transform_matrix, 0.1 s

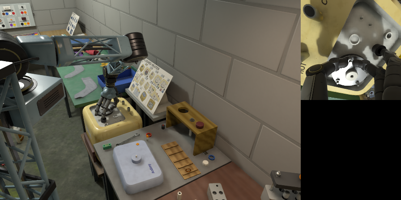R 714 -89 28, -13 6 -99, -92 36 14, 9, tips 0 -19 159, 30 95 176, 0 14 162, -30 96 175. Camera -456 -644 878, 83 19 -52, 23 -97 0
matrix: -0.365 -0.922 -0.128 0.714 -0.931 0.360 0.058 -0.089 -0.008 0.140 -0.990 0.028; gripper: 0.009; thumb: 0.000 -0.019 0.159; index: 0.030 0.095 0.176; middle: 0.000 0.014 0.162; ring: -0.030 0.096 0.175

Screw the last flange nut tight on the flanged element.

matrix: 0.028 -0.990 -0.138 0.714 -1.000 -0.027 -0.004 -0.089 0.000 0.138 -0.990 0.027; thumb: 0.000 -0.016 0.157; index: 0.030 0.123 0.158; middle: 0.000 0.011 0.160; ring: -0.030 0.125 0.157
